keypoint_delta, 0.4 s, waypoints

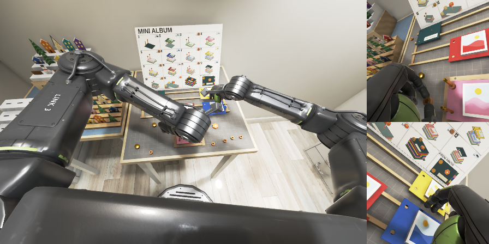R 151 500 438, 0 100 1, -9 -1 100, 68, tips 15 5 124, 23 89 126, 6 88 125, -10 40 66, -21 39 60. L -27 457 255, 1 100 0, 60 0 -80, 3, tips 18 -34 106, 19 -58 108, 7 -45 63, -10 -42 56, -22 -42 51. Base. Head 5 57. Camera 547, 0 84 55, 100 0 0

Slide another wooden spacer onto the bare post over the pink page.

R500500500500501496500501505t500499500i500500500m500499500r500500500l500500500 L506510498497500503502500496t501496498i501506497m500500500r499499499l500500500 B500500500
